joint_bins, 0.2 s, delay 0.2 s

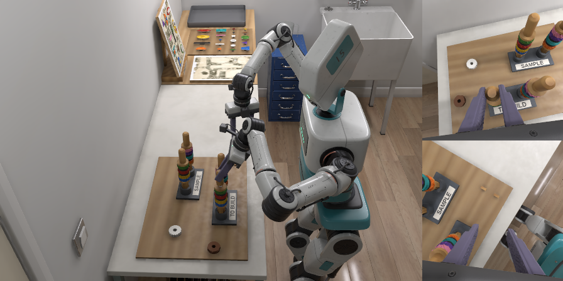R joints 145 23 -125 108 -44 73 131, 380 -98 236, 0 0 -100, -94 -35 0, 59. L joints 107 45 -81 122 -95 93 72, 463 153 248, 47 -4 -88, -8 -100 0, 26. Torso joints 364. Base. Camera 386 1319 1335, 7 -78 -62, -100 -6 -4

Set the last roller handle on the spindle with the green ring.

128 128 128 128 128 128 128 118 127 128 127 129 126 127 129 0 128 128 128 128
